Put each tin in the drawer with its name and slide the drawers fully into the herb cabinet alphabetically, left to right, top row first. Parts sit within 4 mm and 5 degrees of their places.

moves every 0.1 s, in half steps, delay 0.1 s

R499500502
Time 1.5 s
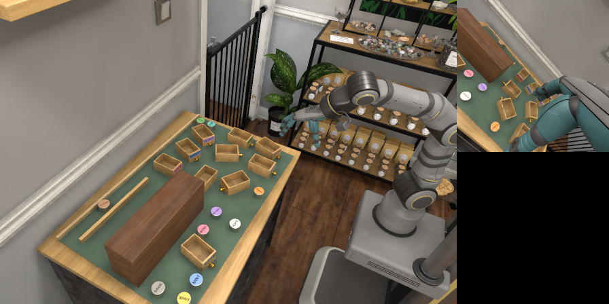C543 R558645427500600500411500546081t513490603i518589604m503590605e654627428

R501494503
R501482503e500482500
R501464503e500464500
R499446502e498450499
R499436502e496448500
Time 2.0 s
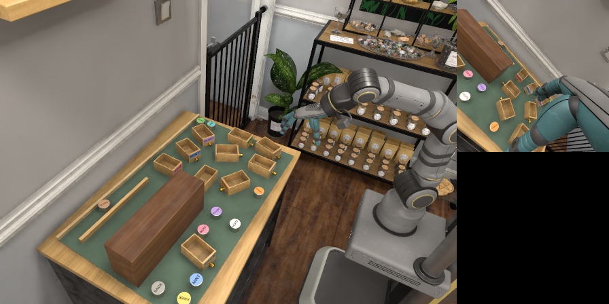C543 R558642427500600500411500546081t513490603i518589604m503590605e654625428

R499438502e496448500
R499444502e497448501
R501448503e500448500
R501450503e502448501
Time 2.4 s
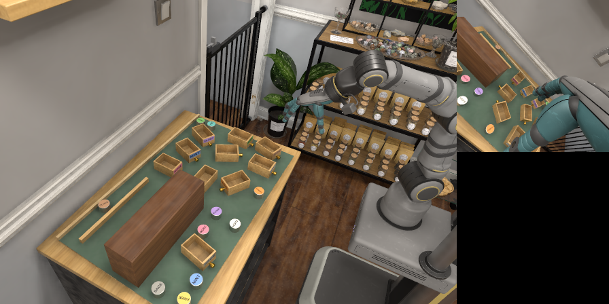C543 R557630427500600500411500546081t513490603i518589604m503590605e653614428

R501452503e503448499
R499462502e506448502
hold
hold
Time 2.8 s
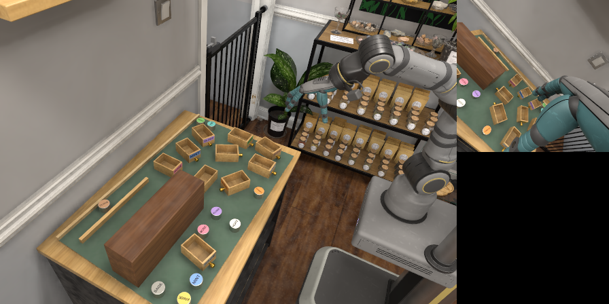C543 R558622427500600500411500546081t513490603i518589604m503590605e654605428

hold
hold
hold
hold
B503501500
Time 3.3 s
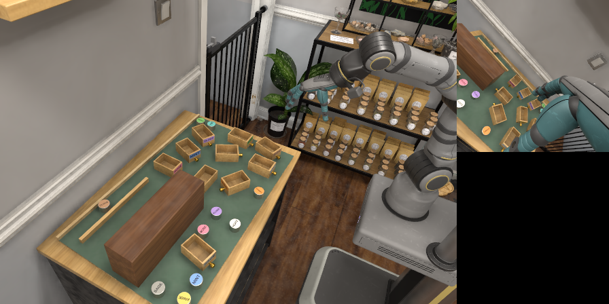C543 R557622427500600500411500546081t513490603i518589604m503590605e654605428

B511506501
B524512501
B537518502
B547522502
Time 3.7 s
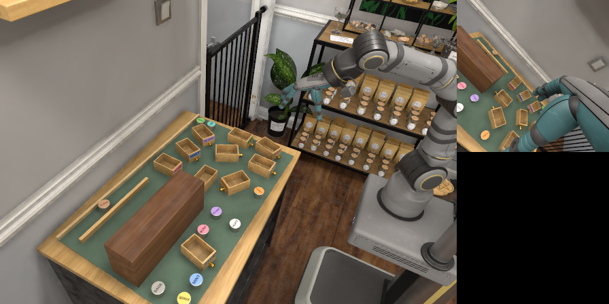C543 R548622427500600500411500546081t513490603i518589604m503590605e644605428

B553526503
B557528503
B558529503
B556527502
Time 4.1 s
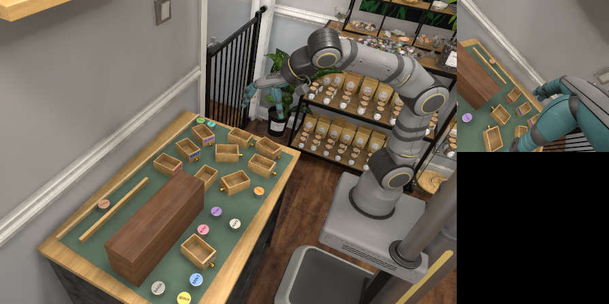C543 R522622427500600500411500545081t513490603i518589604m503590605e619605429

B550524502
B541520502
B530515502
B517508501
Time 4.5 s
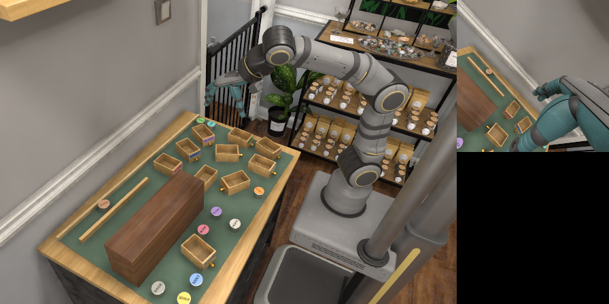C543 R502622426500600500410500545081t513490603i518589604m503590605e599605429

hold
hold
hold
hold
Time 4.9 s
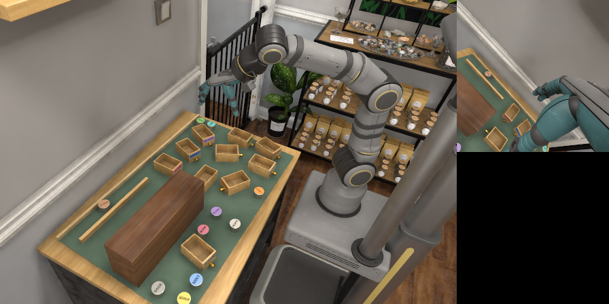C543 R501622426500600500410500545081t513490603i518589604m503590605e598605429

hold
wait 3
Ri498500500m500490501
Ri497500500m500463490
Ri496500500m501450470
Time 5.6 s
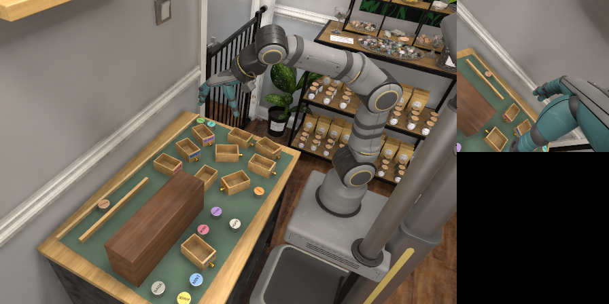C543 R501622426500600500410500544081t513490603i517589604m503584606e598605429

Rm502461461
Ri498500500m502481469
Rm501495485
Rm500498494
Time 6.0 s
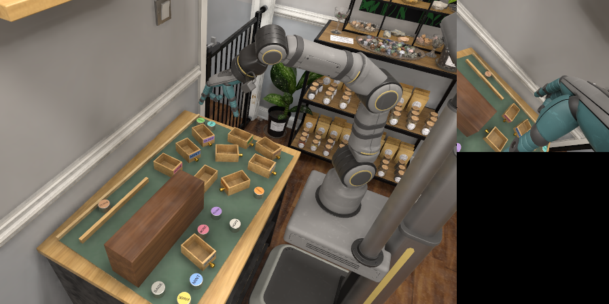C543 R501622426500600500410500544061t513490603i513589604m505538568e598605429

Rm500499496
R499506497t500505501i499496501m500500497
R498518489501502498500t500510501i499490501
R496538473503504499500t500512501i500489501
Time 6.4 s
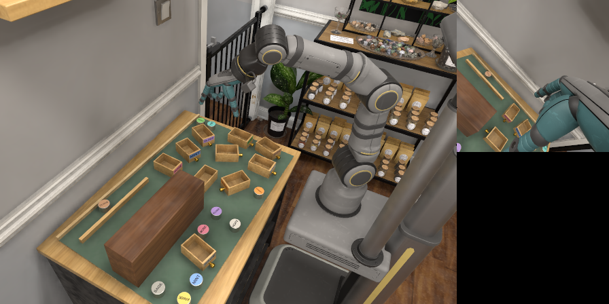C543 R501623426500600500410500545057t513492604i513587605m505537563e598605429

R492564454504506498500t500513500i500488500
R490586439507508497500t500505500i500497500
R489602429507508497500t500514500i500486500m500500498
R487608425507508497500t500504500i500496500m500500499
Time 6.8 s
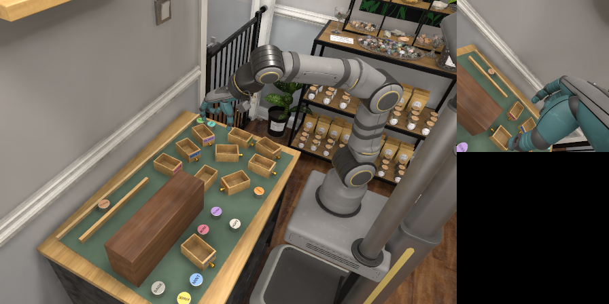C543 R500632419501600502412500547039t513504604i513575605m505537563e597605428

R488612423505508496500t501511500i501490500
R490612424506510494500t500499500i500502500m500500501
R490612424508510495500t500498500
R488612426508510495500
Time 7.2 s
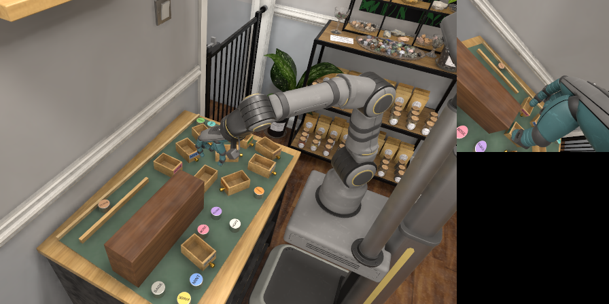C543 R498654404505600507415500553028t513512605i513568605m505537562e589607424

R488614426507508497500
R489614429505508496500
R489614429505508496500
R489616429505508496500
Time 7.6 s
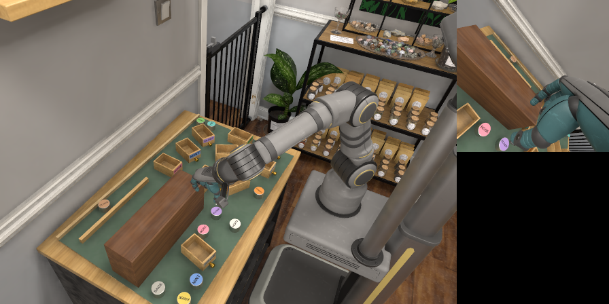C543 R496671393507599511418500557032t513509605i513570605m505537562e580610419

R489616429505508496500
R491616430505508496500
R490616431505508496500
R490614434505508496500
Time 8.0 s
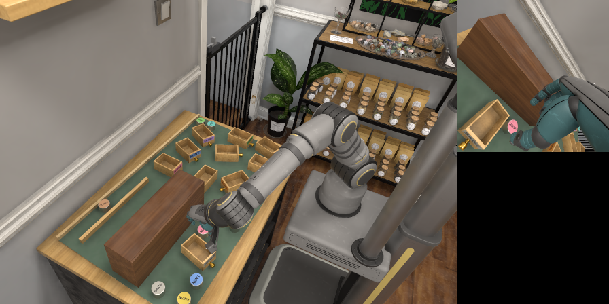C543 R494694379511598514421500561032t513509605i513570605m505537562e565623406

R489610436505508496500
R491596444504508498500
R494574458
R496548473501504498500
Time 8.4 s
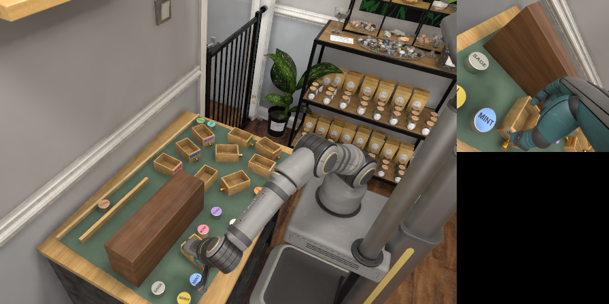C543 R492712368514597517424500565032t513509605i513570605m505537562e558638396

R499524487
R499508497500500500500
hold
hold
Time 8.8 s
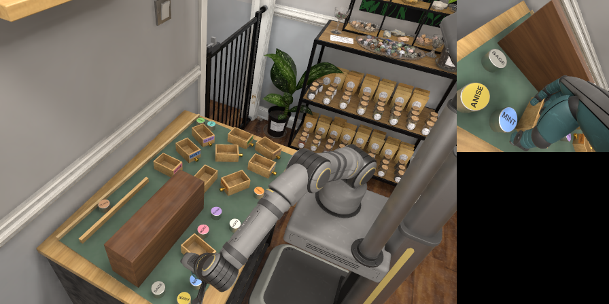C543 R492717365515597517425500566032t513509605i513570605m505537562e557641394

hold
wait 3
R501496503
hold
hold
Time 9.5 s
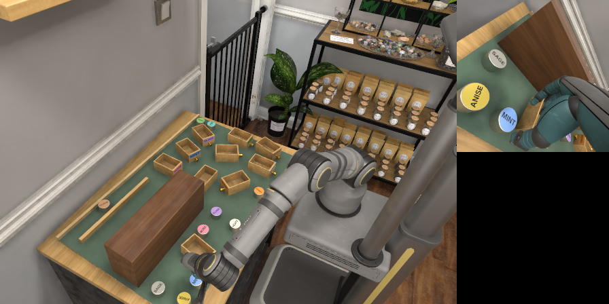C543 R492717365515597517425500566032t513509605i513570605m505537562e558641394

hold
R499516502
R499534502
R499548502498500499500
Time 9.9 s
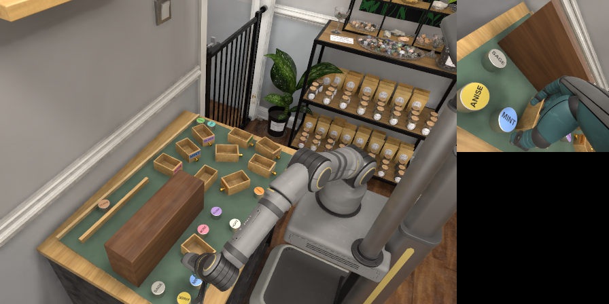C543 R492718365515597517425500566032t513509605i513570605m505537562e557641394

R500550500
R501540503
R501530503
hold
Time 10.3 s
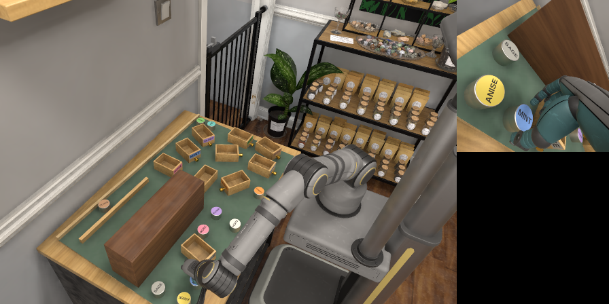C543 R492727365515597517425500566032t513509605i513570605m505537562e556646393

R500506500
hold
hold
hold
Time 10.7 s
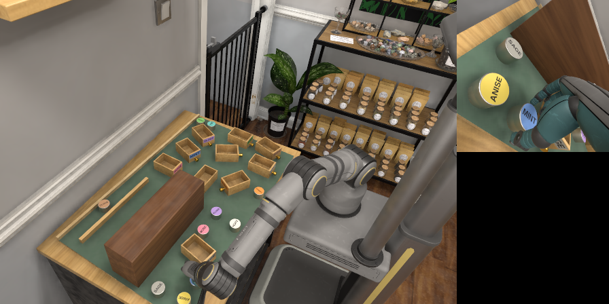C543 R492728365515597517425500566032t513509605i513570605m505537562e556646392

R501498503t500503500i500497500
Rt500505500i500495500
hold
Rt500504500i500495500
Rt500504500i500495500
Rt500504500i500495500
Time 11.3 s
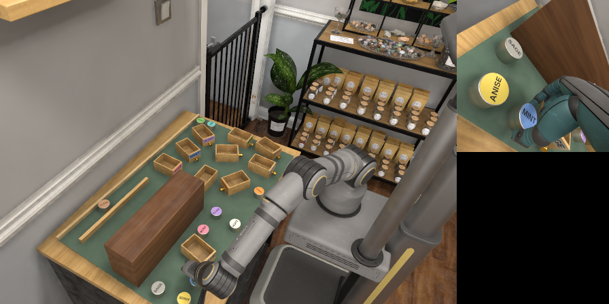C543 R492728365515597517425500566025t513513605i513565605m505537562e556646393

Rt500504500i500495500
Rt500502499i500497499
Rt500508498i501491498m500500498
Rt501515497i502485497m500500497
R501496503t501517497i502484497
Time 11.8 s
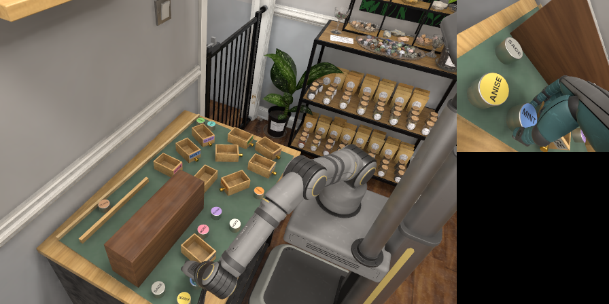C543 R492728365515597517425500566021t513515604i513561605m505537562e556646392

R501488503i502484496m500500497
R500472507t501517497m500500497
R496450521
R494428539t501517496m500500497
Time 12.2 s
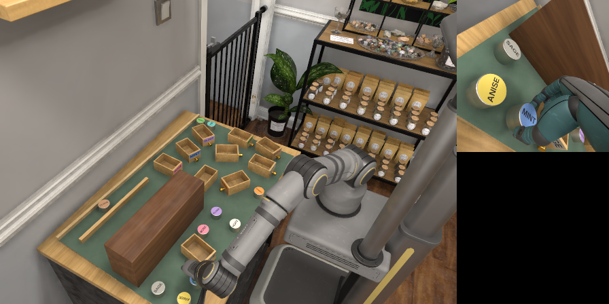C543 R492726365515597517425500566020t513516604i513560605m505537558e556645393

R491414566500498500500
R488410588500496500500
R486414603m500500498
R485418612500496500500
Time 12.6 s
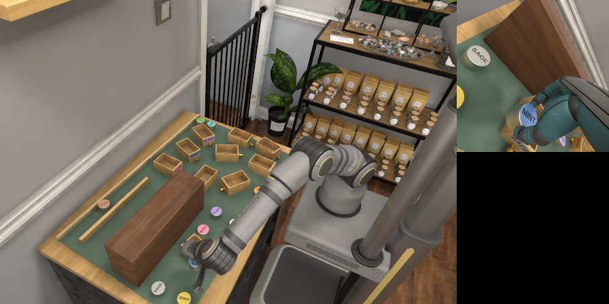C543 R490711377514598517424500565020t513516604i513561605m505537555e560630403

R484420613501496498500
R484420616501496498500m500501498
R483426618501496498500
R482434620500496500500
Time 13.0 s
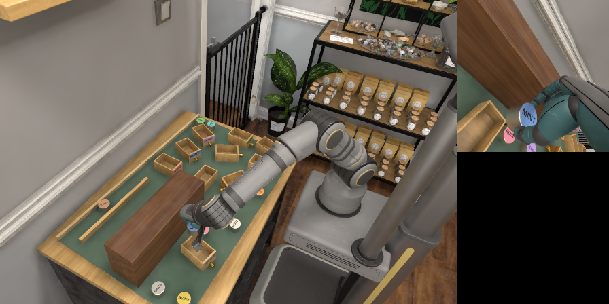C543 R488699394514597517422501563020t513516604i513561605m505537554e564622411

R482450624502494501500
R481466628502494501500
R481484636502494501500
R482494638500496500500
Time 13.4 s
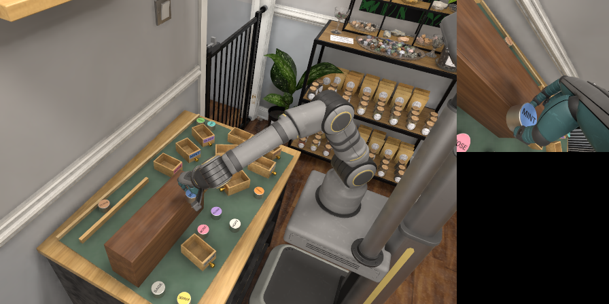C543 R484689418514597518420500560020t513516604i513561605m505538553e570614422

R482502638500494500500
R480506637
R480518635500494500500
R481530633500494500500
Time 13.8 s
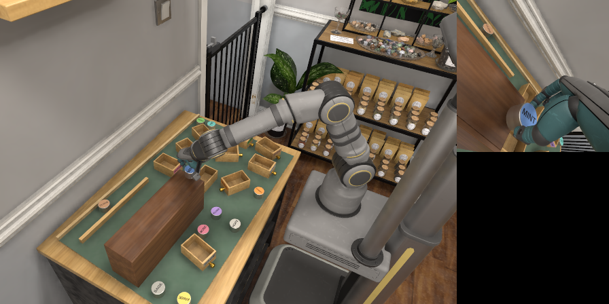C543 R481689442513597518418500558020t513516604i513561605m505538553e570614428

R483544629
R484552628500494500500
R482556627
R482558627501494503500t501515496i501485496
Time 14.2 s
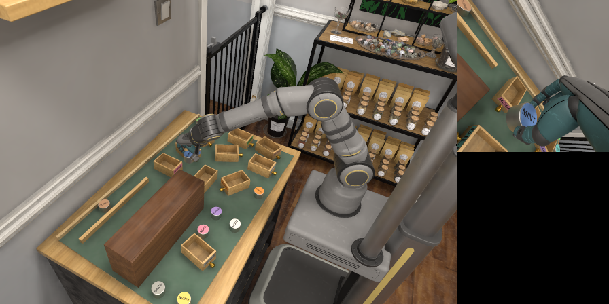C543 R478696461513597519417500555015t513520604i514557605m505538553e567616434

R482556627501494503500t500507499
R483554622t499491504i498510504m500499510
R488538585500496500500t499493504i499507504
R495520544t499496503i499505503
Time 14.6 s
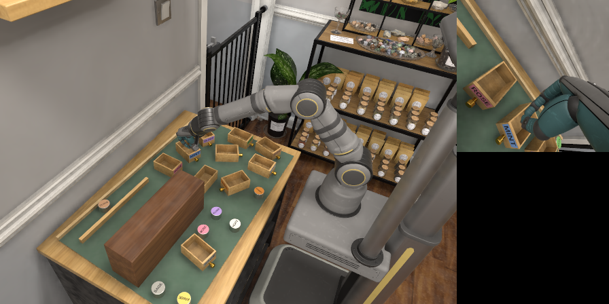C543 R475707485512597519415500552000t513530603i514549603m505537557e559625445

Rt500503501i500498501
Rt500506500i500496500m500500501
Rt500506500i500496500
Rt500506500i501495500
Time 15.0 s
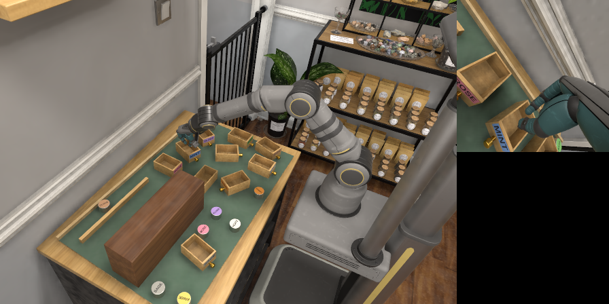C543 R475708489512597519414500552000t513530605i513549605m505537562e559625446

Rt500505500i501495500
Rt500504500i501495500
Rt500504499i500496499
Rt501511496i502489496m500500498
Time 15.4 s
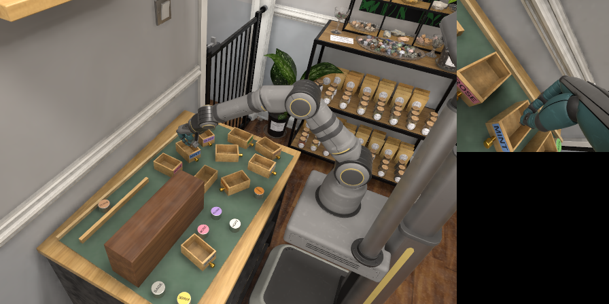C543 R475708489512597519414500552000t513535605i514545606m505537563e559625446

Rt501515495i502486495m500500497
R501500503500502500500t501511496i502490496
R502500504500506500500t500500499i500500499m500500499
R506500506500514500500t500485500i499515501m500500502
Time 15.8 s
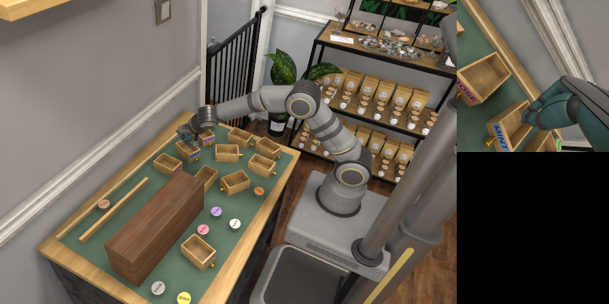C543 R475708489512597519414500552000t512536605i514544606m505537560e559625446

R510502507499526502500t500481499i498522501
R513502509497536501500t500481499i498522500m500500502
R515504510497542501500i499512499
R516504513499546502500t500494500
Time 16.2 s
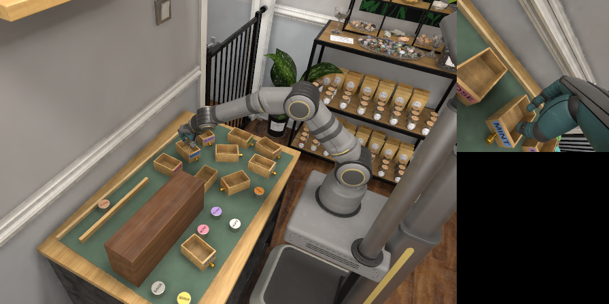C543 R477709490514598516424500565019t512518604i513563606m505537562e557626443

R517504514499546502500
R516504513498548503500
R518504512498548503500i500499499
R517506511499548502500
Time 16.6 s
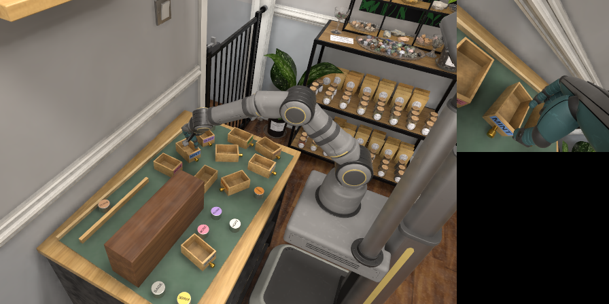C543 R479709491517598512442500581024t512514604i513565606m505537562e555628442

R518506512499546502500
R518508512499546502500
R518506512501546503500
R517506514501548503500
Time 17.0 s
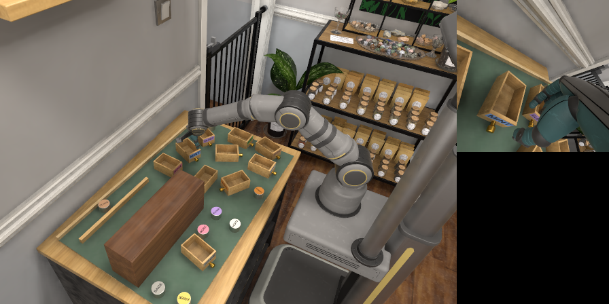C543 R483711493517598505471500596024t512514604i513564605m505537562e551633440

R517508514501548503500
R518510512499548502500
R518510512499546502500
R518510512501546503500
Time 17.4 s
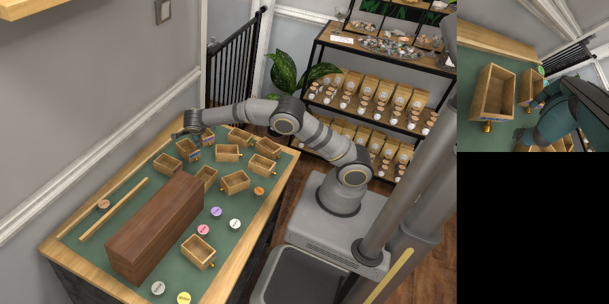C543 R485712495517599501496500600024t512514604i513564605m505537562e549636441

R518510512501546503500
R518510512501546503500
R518510512501546503500
R517510511501542503500
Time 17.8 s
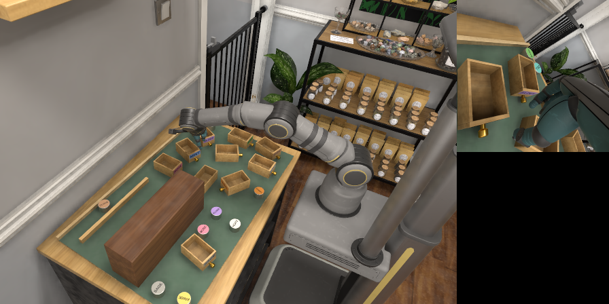C543 R488714496515599496523500597024t512514604i513564605m505537562e546642443

R512508508499532502500
R508504505500520500500
R505502503500510500500
hold
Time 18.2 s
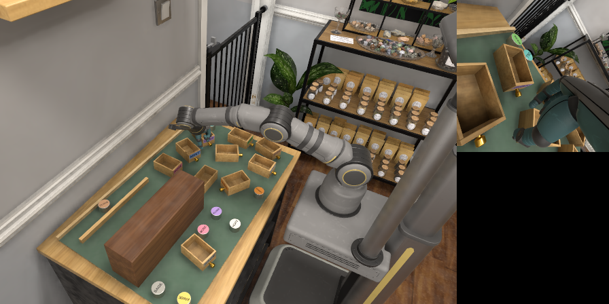C543 R490715498513599494544500590024t512514604i513564605m505537562e545647445

hold
hold
B500502500
B501510500
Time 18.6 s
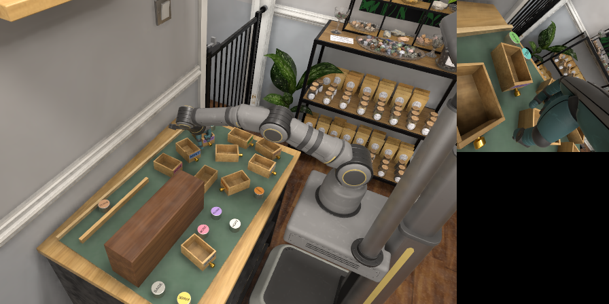C543 R491716498512599494545500589024t512514604i513564605m505537562e545647445

R500498500 B503524500
B505540500
B506552499
B507558499
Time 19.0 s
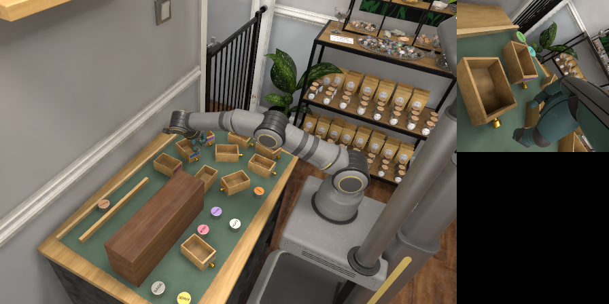C543 R483716486512599493545500589024t512514604i513564605m505537562e537647433

B507560499
B507557500
B506549500
B504536500
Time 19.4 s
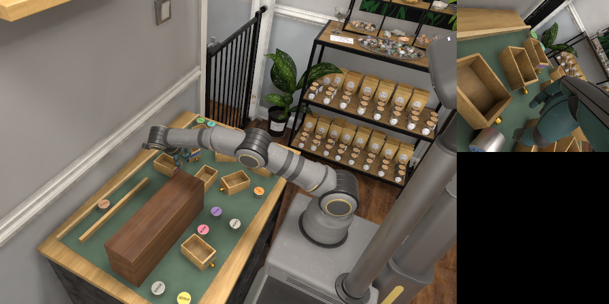C543 R470715466513599494545500589024t512514604i513564605m505537562e524647414

B502521499
hold
hold
hold
